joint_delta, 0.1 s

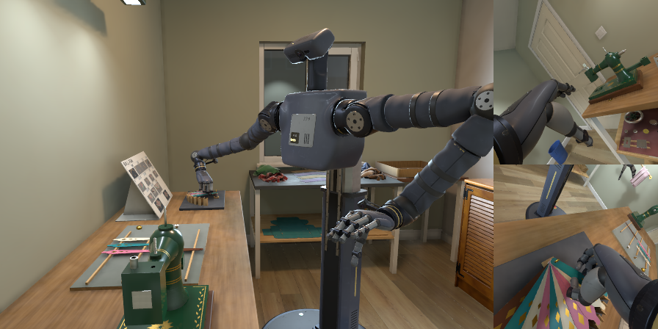R joints -38 62 35 58 99 -98 -136, 177 -655 36, 1 -4 -100, 5 100 -4, 8, tips 17 29 106, 18 60 107, 6 43 71, -10 41 63, -21 40 57. L joints -13 98 -66 132 -77 -77 145, 337 379 152, 72 0 -70, -70 0 -72, 96, tips 15 12 123, 21 -106 124, 4 -106 125, -13 -107 122, -28 -104 102. Torso joints 710. Base. Camera 900 829 459, -54 -83 -16, -83 55 -1

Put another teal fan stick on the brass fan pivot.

R501500499499500500499503t500497501i500503500m500500500r500499501l501500500 B500500500
